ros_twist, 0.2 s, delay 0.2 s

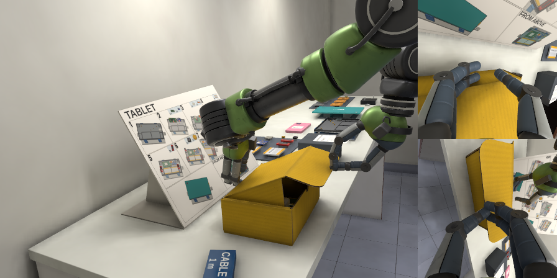R 419 15 935, 72 15 -68, 69 1 72, 0, tips 0 -3 144, 12 3 145, -12 3 146. L 649 11 885, 23 -43 -87, -2 -90 43, 24, tips 0 21 145, 12 -20 146, -12 -20 146. Base. Camera 276 757 1200, 50 -83 -26, -86 -50 -8

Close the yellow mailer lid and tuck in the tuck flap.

right_twist: {linear: {x: 0.001, y: 0.001, z: -0.004}, angular: {x: 0.00, y: 0.00, z: 0.00}}
right_gripper: {position: 0.000}
right_thumb: {thumb_x: 0.000, thumb_y: 0.000, thumb_z: 0.000}
right_index: {index_x: 0.000, index_y: 0.000, index_z: 0.000}
right_middle: {middle_x: 0.000, middle_y: 0.000, middle_z: 0.000}
left_twist: {linear: {x: 0.000, y: 0.000, z: 0.000}, angular: {x: 0.00, y: 0.00, z: 0.00}}
left_gripper: {position: 0.024}
left_thumb: {thumb_x: 0.000, thumb_y: 0.000, thumb_z: 0.000}
left_index: {index_x: 0.000, index_y: 0.000, index_z: 0.000}
left_middle: {middle_x: 0.000, middle_y: 0.000, middle_z: 0.000}
cmd_vel: {linear: {x: 0.000, y: 0.000}, angular: {z: 0.00}}
